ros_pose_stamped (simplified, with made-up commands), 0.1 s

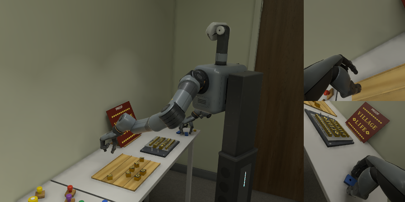R 471 -223 823, -1 -1 -100, 68 73 -1, 36, tips 17 20 124, 26 72 125, 6 73 124, -13 40 67. L 366 530 934, 3 1 -100, -79 -61 -3, 16, tips 16 -24 123, 25 -68 125, 6 -44 75, -13 -40 66. Base. Camera -853 1256 1613, 73 -62 -27, -64 -77 2
right_pose: {position: {x: 0.4712, y: -0.2225, z: 0.8234}, orientation: {x: -0.368, y: -0.930, z: 0.005, w: 0.001}}
right_gripper: {position: 0.0364}
right_thumb: {thumb_x: 0.0168, thumb_y: 0.0200, thumb_z: 0.1237}
right_index: {index_x: 0.0258, index_y: 0.0725, index_z: 0.1250}
right_middle: {middle_x: 0.0056, middle_y: 0.0733, middle_z: 0.1243}
right_ring: {ring_x: -0.0131, ring_y: 0.0402, ring_z: 0.0665}
left_pose: {position: {x: 0.3661, y: 0.5303, z: 0.9337}, orientation: {x: -0.897, y: 0.442, z: -0.012, w: 0.013}}
left_gripper: {position: 0.0159}
left_thumb: {thumb_x: 0.0164, thumb_y: -0.0237, thumb_z: 0.1233}
left_index: {index_x: 0.0255, index_y: -0.0685, index_z: 0.1249}
left_middle: {middle_x: 0.0056, middle_y: -0.0437, middle_z: 0.0747}
left_ring: {ring_x: -0.0131, ring_y: -0.0402, ring_z: 0.0665}
base: {forward: 0.0000, left: 0.0000, turn_left: 0.000}

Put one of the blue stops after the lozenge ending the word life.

right_pose: {position: {x: 0.4713, y: -0.2225, z: 0.8173}, orientation: {x: -0.368, y: -0.930, z: 0.004, w: 0.000}}
right_gripper: {position: 0.0366}
right_thumb: {thumb_x: 0.0167, thumb_y: 0.0193, thumb_z: 0.1237}
right_index: {index_x: 0.0259, index_y: 0.0727, index_z: 0.1251}
right_middle: {middle_x: 0.0056, middle_y: 0.0734, middle_z: 0.1242}
right_ring: {ring_x: -0.0131, ring_y: 0.0398, ring_z: 0.0664}
left_pose: {position: {x: 0.3658, y: 0.5304, z: 0.9337}, orientation: {x: -0.897, y: 0.442, z: -0.012, w: 0.014}}
left_gripper: {position: 0.0160}
left_thumb: {thumb_x: 0.0164, thumb_y: -0.0238, thumb_z: 0.1233}
left_index: {index_x: 0.0253, index_y: -0.0686, index_z: 0.1249}
left_middle: {middle_x: 0.0056, middle_y: -0.0436, middle_z: 0.0743}
left_ring: {ring_x: -0.0132, ring_y: -0.0405, ring_z: 0.0663}
